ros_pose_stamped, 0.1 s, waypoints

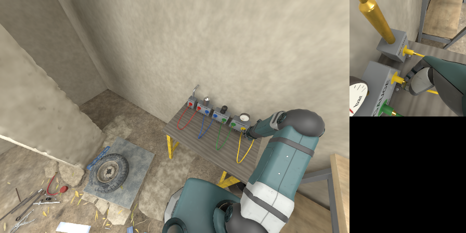R 665 -61 55, 60 48 -64, -11 -74 -66, 0, tips 13 38 123, 16 56 126, 6 44 65. Base. Camera 5 206 856, 55 28 -79, 45 -89 0
pose: {position: {x: 0.6651, y: -0.0610, z: 0.0548}, orientation: {x: -0.890, y: 0.162, z: -0.278, w: 0.322}}
gripper: {position: 0.0000}
thumb: {thumb_x: 0.0132, thumb_y: 0.0377, thumb_z: 0.1226}
index: {index_x: 0.0160, index_y: 0.0559, index_z: 0.1258}
middle: {middle_x: 0.0064, middle_y: 0.0441, middle_z: 0.0647}
base: {forward: 0.0000, left: 0.0000, turn_left: 0.000}

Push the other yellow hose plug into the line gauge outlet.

pose: {position: {x: 0.6603, y: -0.0603, z: 0.0541}, orientation: {x: -0.888, y: 0.158, z: -0.289, w: 0.320}}
gripper: {position: 0.0005}
thumb: {thumb_x: 0.0175, thumb_y: 0.0583, thumb_z: 0.1138}
index: {index_x: 0.0212, index_y: 0.0293, index_z: 0.1131}
middle: {middle_x: 0.0064, middle_y: 0.0451, middle_z: 0.0629}
base: {forward: 0.0002, left: 0.0004, turn_left: 0.000}
